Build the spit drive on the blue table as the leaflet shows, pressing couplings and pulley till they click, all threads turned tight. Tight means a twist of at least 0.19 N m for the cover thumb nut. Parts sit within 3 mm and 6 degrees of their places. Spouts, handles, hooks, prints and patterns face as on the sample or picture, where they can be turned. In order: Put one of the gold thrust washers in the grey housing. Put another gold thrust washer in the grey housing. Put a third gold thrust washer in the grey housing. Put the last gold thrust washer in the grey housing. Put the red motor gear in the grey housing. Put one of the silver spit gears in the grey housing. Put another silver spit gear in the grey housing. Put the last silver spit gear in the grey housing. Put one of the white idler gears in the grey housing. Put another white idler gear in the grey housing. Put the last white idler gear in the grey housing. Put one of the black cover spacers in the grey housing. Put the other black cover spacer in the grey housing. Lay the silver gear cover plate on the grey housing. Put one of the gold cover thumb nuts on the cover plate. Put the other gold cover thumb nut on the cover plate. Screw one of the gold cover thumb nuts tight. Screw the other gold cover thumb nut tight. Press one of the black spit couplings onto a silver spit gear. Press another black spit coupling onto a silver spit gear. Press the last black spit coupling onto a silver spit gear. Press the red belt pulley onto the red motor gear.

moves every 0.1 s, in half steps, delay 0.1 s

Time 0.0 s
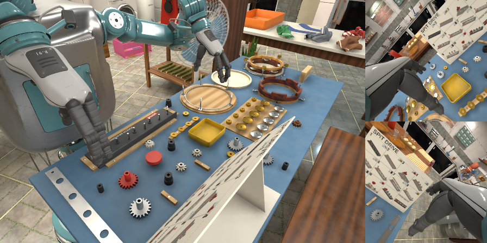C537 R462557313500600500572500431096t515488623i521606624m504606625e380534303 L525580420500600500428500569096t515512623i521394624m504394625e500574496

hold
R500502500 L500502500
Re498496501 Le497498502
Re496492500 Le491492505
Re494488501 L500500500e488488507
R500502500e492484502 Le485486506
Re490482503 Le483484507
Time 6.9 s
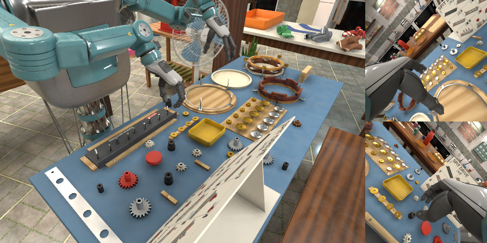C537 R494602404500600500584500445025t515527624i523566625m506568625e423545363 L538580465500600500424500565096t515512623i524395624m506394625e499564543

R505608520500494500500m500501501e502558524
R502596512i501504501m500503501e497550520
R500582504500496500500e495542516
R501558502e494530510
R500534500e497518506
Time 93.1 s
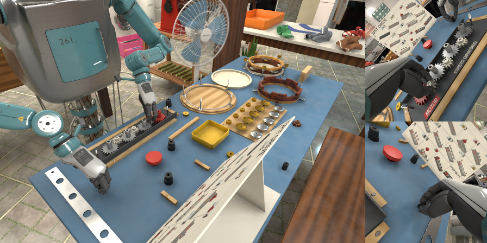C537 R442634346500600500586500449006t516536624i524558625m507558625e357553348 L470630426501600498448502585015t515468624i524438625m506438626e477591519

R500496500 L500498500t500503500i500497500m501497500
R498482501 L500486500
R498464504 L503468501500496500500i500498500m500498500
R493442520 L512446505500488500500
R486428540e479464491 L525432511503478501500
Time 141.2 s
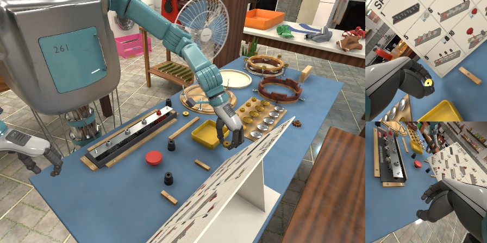C537 R412614344500600500600500499030t515524624i524569625m506569625e323536333 L535622383501600500428501569018t516468624i523436625m506435625e499566472

L394474507501512502500
L390480500501512502500
L388486497501512502500
L388490493501512502500
L390492489500510500500
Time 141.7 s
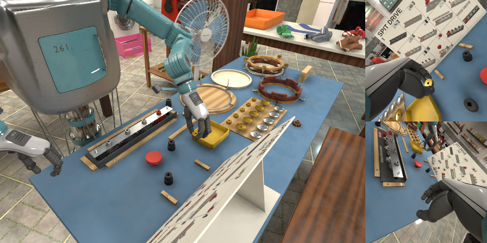C537 R412614344500600500600500499030t515524624i524569625m506569625e323536333 L507616384500600500436500577017t516468624i524436625m506436625e498570476

L389494487500510500500e485514474
L391494486501512502500e481512467
L392494483501512502500e476514461
L392496483501512502500e471516457
L390498484500512500500e467516454
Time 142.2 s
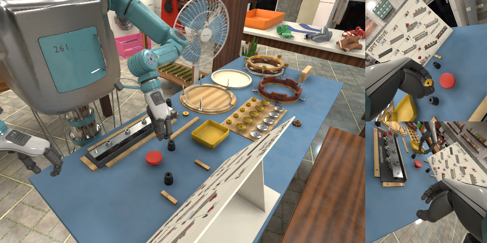C537 R412614344500600500600500499030t515524624i524569625m506569625e323536333 L478614381500600500444500583017t516468624i524436625m506436625e493574467

L392500483500512500500e463516452
L390500484501510502500
L390500484501510502500
L391502486500512500500
L394508491500512500500
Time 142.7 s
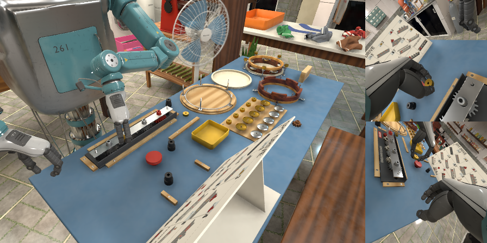C537 R412614344500600500600500499030t515524624i524569625m506569625e323536333 L449614376500600500452500588017t516468624i524436625m506436625e481578454

L409516499500510500500
L434524505500508500500e468512484
L462530506e484510495
L486528503
L497520502
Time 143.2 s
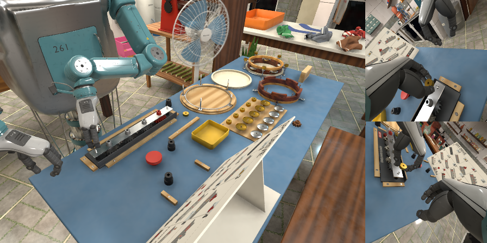C537 R412614344500600500600500499030t515524624i524569625m506569625e323536333 L432619376500600500459500591017t516468624i524436625m506436625e473582450

L500510500
hold
hold
L500500500
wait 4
L500502500
L500504500
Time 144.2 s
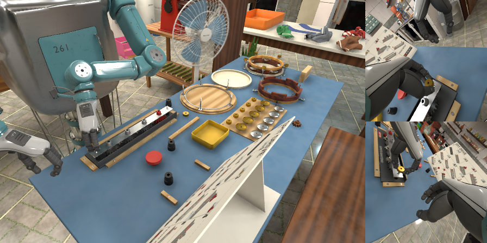C537 R412614344500600500600500499030t515524624i524569625m506569625e323536333 L431621377500600500459500591017t516468624i524436625m506436625e473582451

L500508500
L501510502
L501510502
L500510500
L500510500
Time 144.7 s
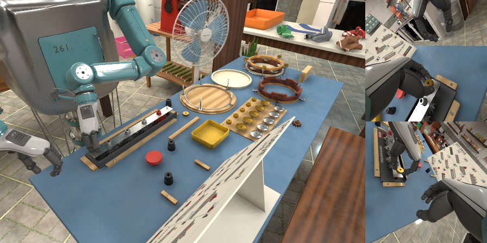C537 R412614344500600500600500499030t515524624i524569625m506569625e323536333 L432624377500600500459500591017t516468624i524436625m506436625e473583452

L500508500500502500500t500493498i500504499m500504499
Lt500499500i500500501m500501500
L500502500500502500500t500501500i500499500m500499500
Lt500501500i499498500m500498500
Lt500502499i500498499
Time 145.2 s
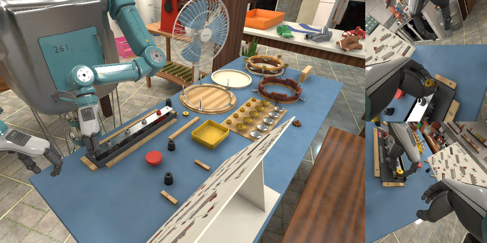C537 R412614344500600500600500499030t515524624i524569625m506569625e323536333 L432625377500600500460500592022t515471624i524434625m506433625e473583452

Lt500501500m500498500
Li500499500
hold
Lt500502500m500501500
L500496500t500504500i500498500m500499500
L501484502
L505470504m500498500
L522460518500502500500
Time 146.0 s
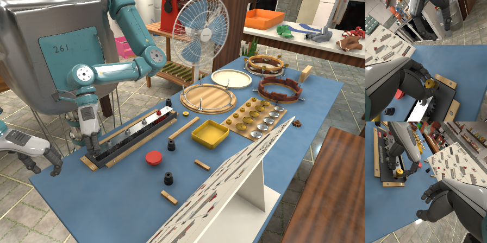C537 R412614344500600500600500499030t515524624i524569625m506569625e323536333 L432623377500600500460500592029t515475624i524431625m506432625e473583452

L543458535500506500500
R500500500 L563468554500508500500e566480555
L575478563500506500500e571478572
L578486568500506500500e567478586
L579492570500508500500e563476595
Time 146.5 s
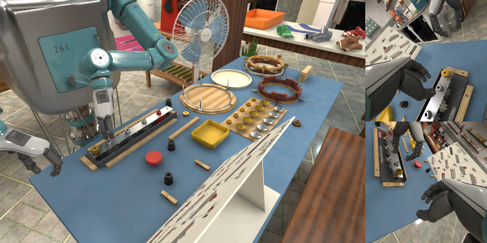C537 R412614344500600500600500499030t515524624i524569625m506569625e323536333 L444615387500600500464500593030t515475624i524431625m506431625e486579462

L581494569502508499500
L581496569502508499500
L581498569500506500500
L581500569501506502500
L581502569501508502500
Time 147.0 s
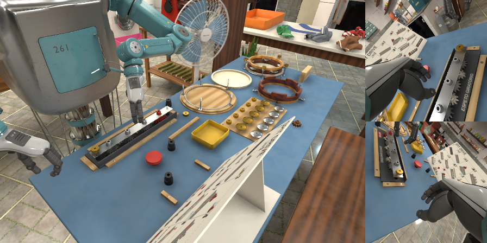C537 R412614344500600500600500499030t515524624i524569625m506569625e322536333 L467613407500600500471500596030t515475624i524431625m506431625e501569496

L581504569500508500500e514440605
L581504569500506500500
L581506569502506499500
L581510569502506499500
L580514567500508500500
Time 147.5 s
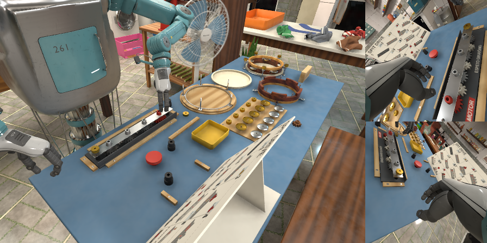C537 R412614344500600500600500499030t515524624i524569625m506569625e323536333 L488614426500600500477500597030t515475624i524431625m506431625e501554521

L580522567500508500500
L575532563500506500500
L554544547500506500500
L532552528
L514544513
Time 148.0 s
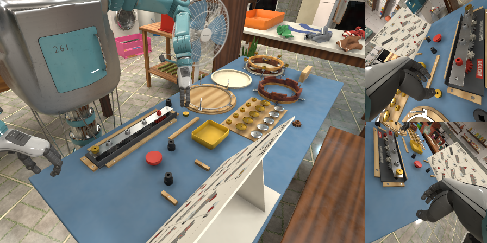C537 R412614344500600500600500499030t515524624i524569625m506569625e323536333 L506622441500600500483500599030t515475624i524431625m506431625e497548532

L504530502
L500514500
L500506500
L500502500
L499500498500502500500
